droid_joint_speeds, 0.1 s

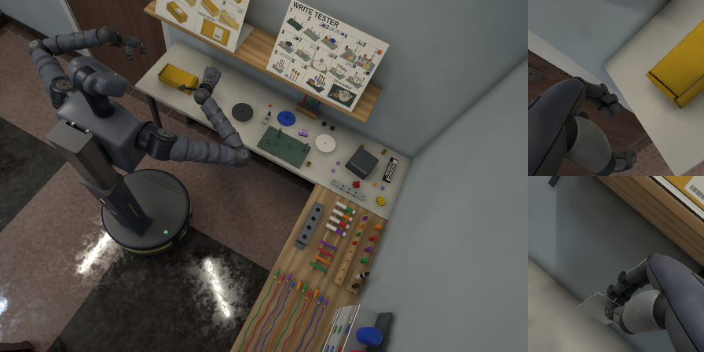R joints 50 57 -50 132 20 -62 58, 552 -163 1001, 55 14 -82, 79 21 57, 0, tips 15 42 124, 24 53 125, 6 53 125, -10 43 56, -22 42 51. L joints 68 63 -59 125 61 -80 48, 498 233 962, 0 0 -100, -99 17 0, 52, tips 15 -14 124, 24 -80 126, 6 -80 125, -10 -40 66, -21 -39 60. Torso joints 627. Base. Camera -409 -750 2324, 42 9 -90, 44 -89 12

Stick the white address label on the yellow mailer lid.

[-0.25, -0.47, -0.15, 0.04, -0.89, -0.29, 0.22, 1.00, 0.000, 0.000, 0.000, 0.000, 0.000, 0.000, 0.000, 0.000, 0.000, 0.000, 0.000, 0.000, 0.000, 0.000, 0.000, -0.07, -0.09, -0.03, -0.22, 0.13, 0.35, -0.64, 0.60, 0.000, -0.026, 0.000, 0.000, 0.011, 0.000, 0.000, 0.000, 0.000, 0.000, 0.000, 0.000, 0.000, 0.000, 0.000, 0.001, 0.000, 0.000, 0.00]
